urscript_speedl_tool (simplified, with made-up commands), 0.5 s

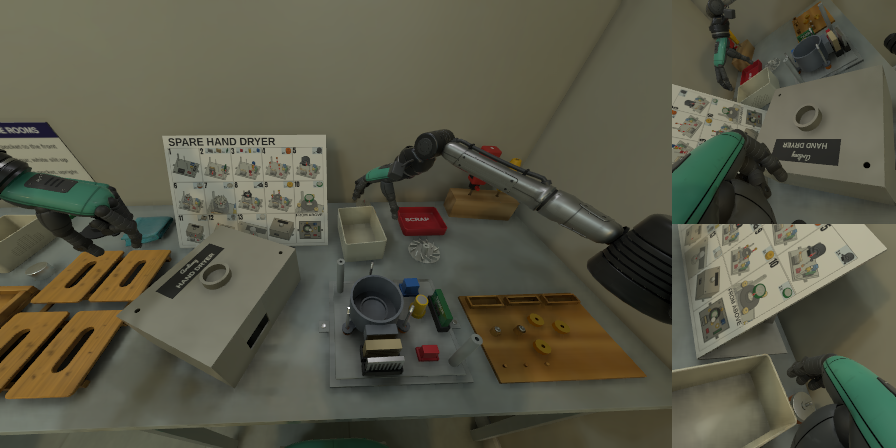R 106 367 489, 0 100 0, -73 0 68, 96, tips 15 -17 120, 21 111 122, 4 111 122, -13 112 119, -28 109 99. L -378 286 263, 1 100 -1, -95 1 -30, 26, tips 15 -19 124, 15 -75 125, 7 -43 74, -10 -40 66, -21 -39 59. Base. Camera 479, 0 66 75, 100 0 0

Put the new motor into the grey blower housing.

right: speedl(in_tool([0.000, 0.000, 0.000, 0.00, 0.00, 0.00]), a=5)
right: rq_move(0)
right: set_thumb([0.000, 0.000, 0.000])
right: set_index([0.000, 0.000, 0.000])
right: set_middle([0.000, 0.000, 0.000])
right: set_ring([0.000, 0.000, 0.000])
right: set_little([0.000, 0.000, 0.000])
left: speedl(in_tool([0.000, 0.000, 0.000, 0.00, 0.00, 0.00]), a=5)
left: rq_move(187)
left: set_thumb([0.000, 0.000, 0.000])
left: set_index([0.000, 0.000, 0.000])
left: set_middle([0.000, 0.000, 0.000])
left: set_ring([0.000, 0.000, 0.000])
left: set_little([0.000, 0.000, 0.000])
set_base([0.111, 0.007, 0.003])
